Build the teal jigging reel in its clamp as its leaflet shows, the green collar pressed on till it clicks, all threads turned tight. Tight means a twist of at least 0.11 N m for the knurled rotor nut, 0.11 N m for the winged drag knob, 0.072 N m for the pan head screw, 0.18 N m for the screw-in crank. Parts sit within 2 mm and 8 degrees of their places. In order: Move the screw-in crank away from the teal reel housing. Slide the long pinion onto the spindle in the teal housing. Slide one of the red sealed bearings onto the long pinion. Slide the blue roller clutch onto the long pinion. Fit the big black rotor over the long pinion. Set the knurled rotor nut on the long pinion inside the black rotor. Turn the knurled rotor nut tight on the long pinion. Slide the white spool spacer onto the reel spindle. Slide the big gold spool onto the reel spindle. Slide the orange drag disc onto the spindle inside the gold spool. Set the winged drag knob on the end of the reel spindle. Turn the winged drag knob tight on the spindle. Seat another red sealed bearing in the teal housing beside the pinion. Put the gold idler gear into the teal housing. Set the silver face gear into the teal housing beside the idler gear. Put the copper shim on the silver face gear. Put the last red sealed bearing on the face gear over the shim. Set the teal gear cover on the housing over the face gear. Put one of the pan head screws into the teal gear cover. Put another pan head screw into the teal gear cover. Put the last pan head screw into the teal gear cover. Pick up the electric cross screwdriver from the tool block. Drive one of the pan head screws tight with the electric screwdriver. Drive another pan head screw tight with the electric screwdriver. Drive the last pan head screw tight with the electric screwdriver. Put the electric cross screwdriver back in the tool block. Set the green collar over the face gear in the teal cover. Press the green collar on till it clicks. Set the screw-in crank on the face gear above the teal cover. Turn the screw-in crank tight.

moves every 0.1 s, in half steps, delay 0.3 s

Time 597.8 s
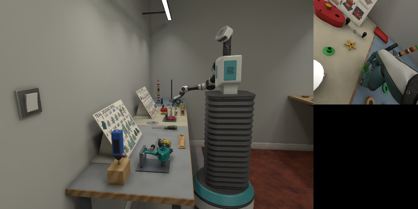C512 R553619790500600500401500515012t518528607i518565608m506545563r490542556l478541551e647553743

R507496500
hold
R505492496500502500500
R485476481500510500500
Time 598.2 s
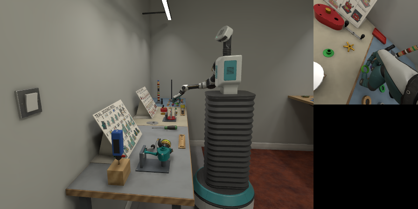C512 R553617791500600500401500515012t518528607i518565608m506545563r490543556l478542551e648552744

R462454461500518497500
R450440448502524499500
R447436445502526499500
R453438443500526500500
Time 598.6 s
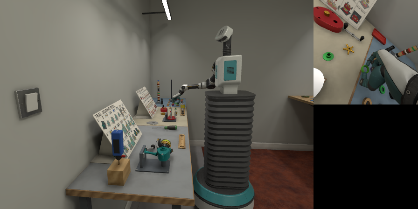C512 R549613787501600499402501520012t518528607i518565608m506545563r490543556l478542551e646553743

R455438441500526500500
R460440442501526502500
R464444444501526502500
R475456454501520502500
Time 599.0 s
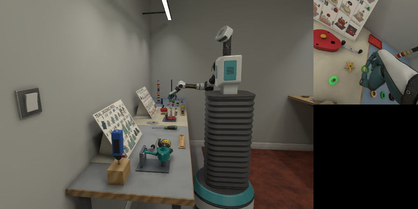C512 R538601776502600499407502536012t518528607i518565608m506545563r490543556l478542551e639559738

R484468469501514502500
R496484485501508502500
hold
hold
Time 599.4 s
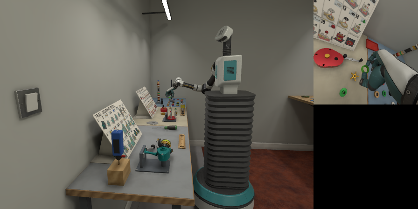C512 R531592766501600500413501549012t518528607i518565608m506545563r490543556l478542551e631565731

R507498502
R506498501
B500502502
B501507508
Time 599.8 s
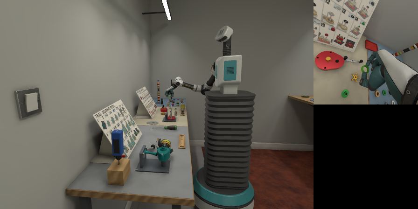C512 R531592766500600500413500550012t518528607i518565608m506545563r490543556l478542551e630566730

B503515516
B505523524
B506530532
B506538541
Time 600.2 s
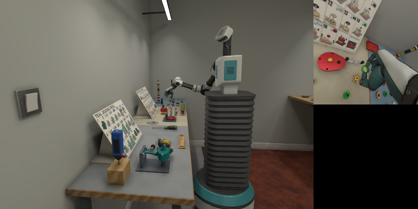C512 R527592761500600500412500548012t518528607i518565608m506545563r490543556l478542551e626566727

B507544548
B508550555
B508555560
B509560565
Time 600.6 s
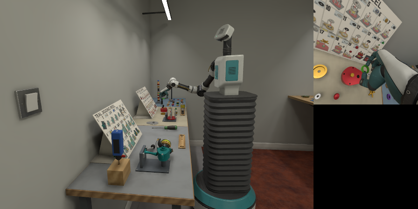C512 R507592730500600500407500537012t518528607i518565608m506545563r490543556l478542551e611566709

B509564569
B509567572
B509570576
B509570577
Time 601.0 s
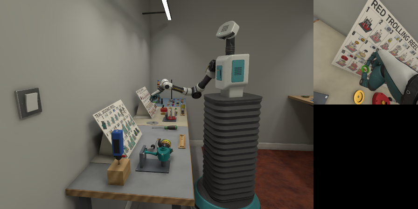C512 R484592678501600500402501519012t518528607i518565608m506545563r490543556l478542551e590566677

B509571577
R484508492 B510571576
B510569575
B510566571
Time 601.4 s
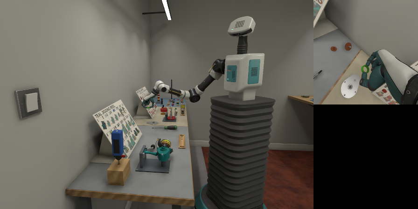C512 R472592611500600500400500496012t518528607i518565608m506545563r490543556l478542551e571566629

R509492505 B509564568
B508560564
B507555559
B507549553
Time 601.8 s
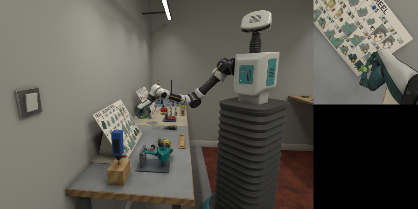C512 R472592545500600500403500475012t518528607i518565608m506545563r490543556l478542551e566566584

B507543547
B506536540
B505529533
B504522525
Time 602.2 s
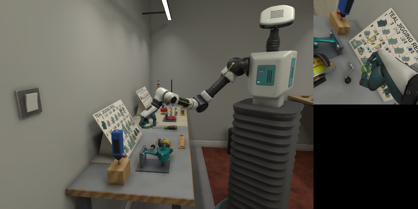C512 R483592497500600500409500459012t518528607i518565608m506545563r490543556l478542551e569566551

B503515516
hold
hold
hold
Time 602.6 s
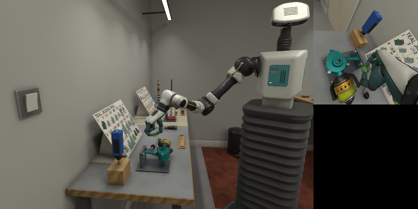C512 R491592475500600500412500452012t518528607i518565608m506545563r490543556l478542551e572566535

hold
hold
hold
hold
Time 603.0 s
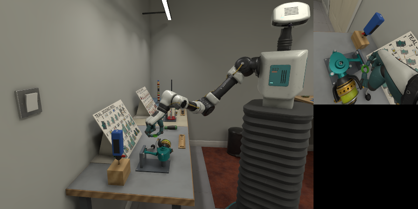C512 R491592475500600500412500452012t518528607i518565608m506545563r490543556l478542551e573566535

hold
hold
R520502474500506500500
R540506447500512500500
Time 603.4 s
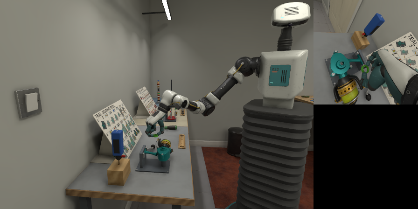C512 R491592474500600500412500452012t518528607i518565608m506545563r490543556l478542551e573567535

R550512434500514500500
R545514440500512500500
R534514459502510499500
R525510473
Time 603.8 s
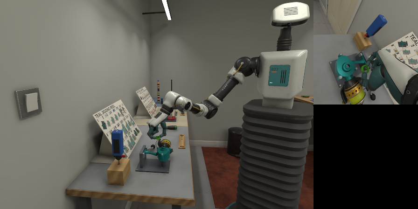C512 R497594467500600500409500458012t518528607i518565608m506545563r490543556l478542551e578571525

R513506487500504500500
R506500495
hold
hold
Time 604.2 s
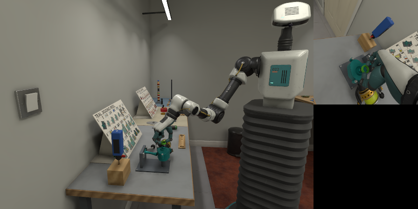C512 R502597460501600500408501462012t518528607i518565608m506545563r490543556l478542551e583574518

hold
hold
hold
R502494499
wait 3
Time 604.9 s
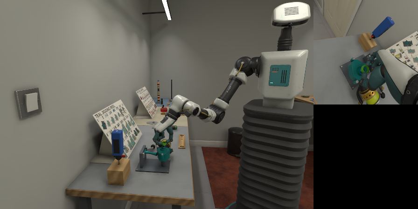C512 R502597460501600500407501462012t518528607i518565608m506545563r490543556l478542551e583574517

R503506500501500502500
R504514502502500503500
R504516502
R503508500500500503500
hold
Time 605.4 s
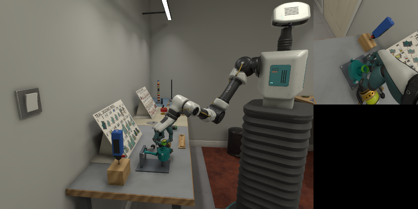C512 R502598460500600501407501462012t518528607i518565608m506545563r490543556l478542551e583575517

hold
hold
R503500500
R503502500
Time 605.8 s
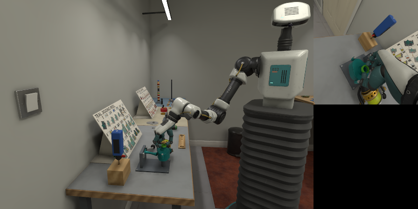C512 R502600460499600501407499462012t518528607i518565608m506545563r490543556l478542551e584575517

R503504500
R502504499
hold
hold
R503498500
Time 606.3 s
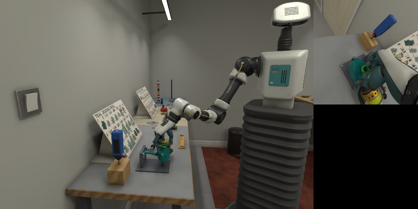C512 R502600460499600501407499462012t518528607i518565608m506545563r490543556l478542551e585575517

R503494500
hold
hold
R504498499
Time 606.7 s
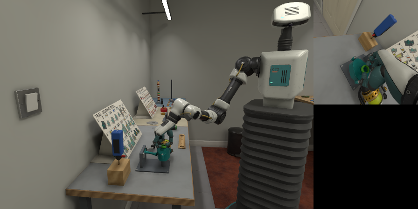C512 R502600460499600501407499462012t518528607i518565608m506545563r490543556l478542551e584575517

R504502499t500504498i501492496
R503504500
hold
R503502500
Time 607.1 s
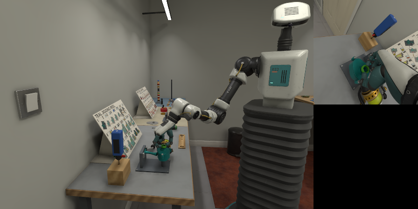C512 R502600460499600501407499462012t518528607i518565608m506545563r490543556l478542551e585575517

hold
hold
R503498500
R503494500
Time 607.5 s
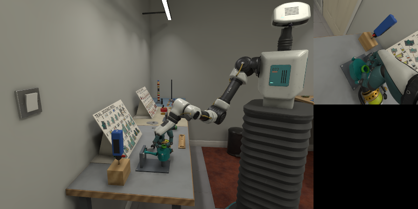C512 R502601460499600501407499462012t518528607i518564607m506545563r490543556l478542551e585575517

R501494502
hold
R501498502
R501502502
R503504500
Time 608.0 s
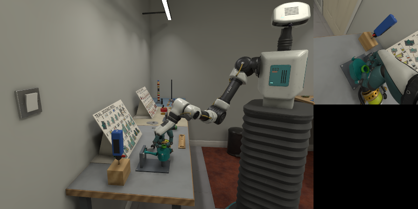C512 R501600460499600501407499462012t518528607i518564608m506545563r490543556l478542551e584575517

hold
hold
hold
hold
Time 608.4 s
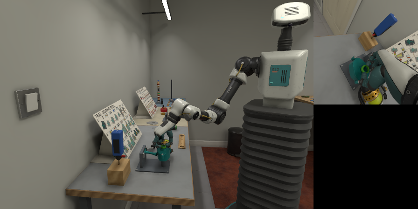C512 R501601460499600501407499462012t518528607i518564608m506545563r490543556l478542551e585575517

Rt500503499i501494498
R503498500t500501499i500498499
Rt500499500i500501500
Rt500496500i500503500
Ri500503500
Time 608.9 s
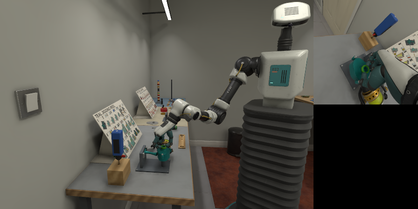C512 R501602460499600501407499462012t518528607i518565608m506545563r490543556l478542551e585575517

hold
Rt499500500m500499503r500498502l501499502
Ri500501500m500499507r500499504l500499503
Rm500498507r500498507l501498506
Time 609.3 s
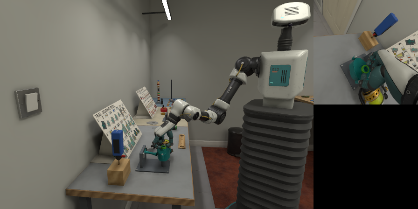C512 R501602460499600501407499462017t518524607i517568608m506545563r490543556l478542551e585575517

Rm500500506l500499503
Rm500500505r500500504
Rr500500502l500500502
R502492499r500500502
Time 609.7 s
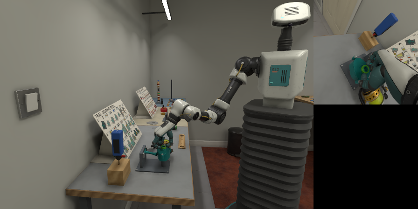C512 R501602460499600501407499462016t517524607i517569608m506543571r490541562l478540556e585575517

R502486499r500500502
R503480500l501500501
R503480500r500499501l501500501
R503484500
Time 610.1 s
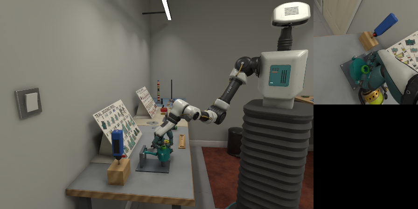C512 R501601460499600501407499462017t517524607i517569608m506543574r490541565l478540558e584575517

Rl500499501
R503494500
Rt500505500i500495500
hold
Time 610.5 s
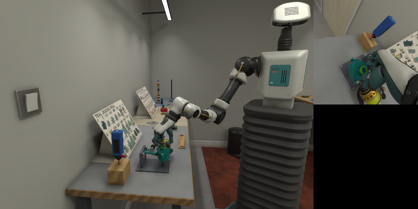C512 R501599460499600501407499462017t517524607i517569608m506543574r490540566l479540559e584575517

Ri500495500
Rt500502500i501495500
hold
Rt500502500i500497500
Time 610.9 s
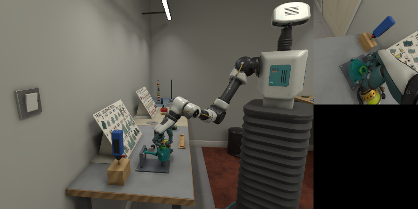C512 R501598460499600501407499462010t517529607i518564608m506543574r490540566l478539559e584575517

Rt500503500
Rt500503500
Rt500501499i500497499
Rt501505497i501493497m500500498r500501498l501500498
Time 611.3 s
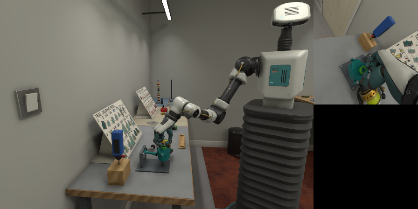C512 R501598460499600501407499462005t517532607i518560608m506543574r490540566l478539559e584575517

Rt500501499i500498499m500501500r500501500l501500500
Rt500500501i500502501r500500501
Rr500500501
Rm500500501
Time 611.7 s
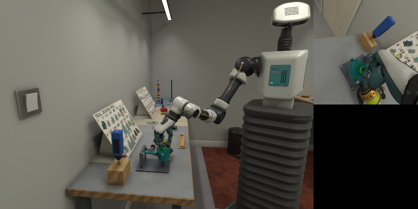C512 R501598460499600501407499462000t518536605i519556606m506543573r490540565l479539558e584575517

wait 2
R503498500
R503500500
R504502502
R504502502
hold
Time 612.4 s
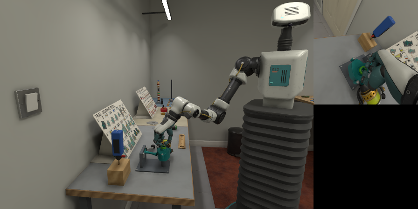C512 R501599460499600501407499462002t517534607i519559608m506544574r490540566l479539559e584575517

R503498500
hold
hold
R504500499
